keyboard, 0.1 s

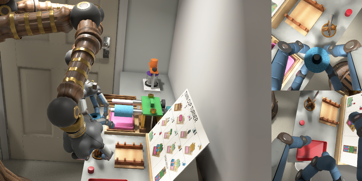R -75 652 853, 28 82 51, 88 0 -48, 45, tips 0 -32 179, 109 0 179, 0 32 179, 26 0 113. L -114 723 1171, 38 85 -36, -21 -29 -93, 54, tips 0 36 177, 36 -1 177, 0 -37 178, -38 1 178. Base. Camera 826, 4 43 90, 100 -9 0

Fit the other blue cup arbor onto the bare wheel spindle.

L> a7 w5 i3 e3 l1 x15 ring 1 -2 0
